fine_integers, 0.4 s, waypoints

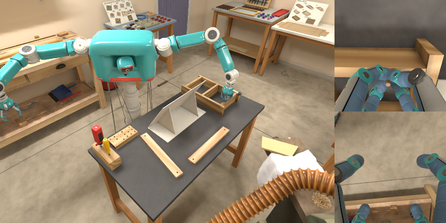R 394 -682 153, -2 -1 -100, -12 -99 1, 92, tips 0 -53 124, 53 0 123, 0 52 123, -53 0 123. L 171 725 95, -4 1 -100, 100 0 -4, 1, tips 0 4 121, 6 0 121, 0 -10 123, -7 0 122. Base. Camera 1399 273 1033, -76 1 -65, 1 100 1
39431,-68157,15289,31240,-1875,-308,9151,0,-5268,12355,5268,0,12307,0,5223,12335,-5256,0,12311,17059,72456,9543,-21955,-21922,358,100,0,408,12069,612,0,12105,0,-1032,12250,-677,0,12203,0,0,0

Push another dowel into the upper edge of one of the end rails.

39444,-68093,15362,31231,-1876,-304,9159,0,-5286,12353,5302,0,12296,0,5225,12327,-5292,0,12308,17107,72565,9721,-21953,-21940,290,0,100,-394,11568,-1090,-200,11008,200,866,11050,721,-200,11303,0,3,-4
